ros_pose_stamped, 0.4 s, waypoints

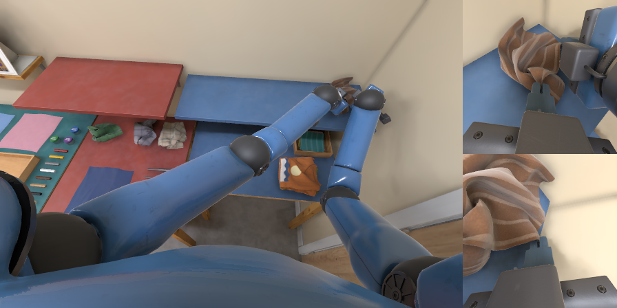R 740 -450 1169, 72 -42 -56, 39 -43 82, 2. L 701 -340 1173, 59 -54 -60, -74 -66 -14, 2. Base. Camera 99 7 1719, 51 6 -86, 11 -99 0
right_pose: {position: {x: 0.7402, y: -0.4502, z: 1.1692}, orientation: {x: 0.801, y: 0.372, z: 0.269, w: 0.384}}
right_gripper: {position: 0.0018}
left_pose: {position: {x: 0.7011, y: -0.3397, z: 1.1729}, orientation: {x: 0.804, y: -0.393, z: 0.429, w: 0.123}}
left_gripper: {position: 0.0019}
base: {forward: 0.0000, left: 0.0000, turn_left: 0.000}

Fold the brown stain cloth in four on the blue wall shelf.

right_pose: {position: {x: 0.7394, y: -0.4503, z: 1.2021}, orientation: {x: 0.802, y: 0.371, z: 0.269, w: 0.382}}
right_gripper: {position: 0.0000}
left_pose: {position: {x: 0.6997, y: -0.3395, z: 1.2054}, orientation: {x: 0.804, y: -0.393, z: 0.429, w: 0.123}}
left_gripper: {position: 0.0000}
base: {forward: 0.0006, left: 0.0000, turn_left: 0.000}
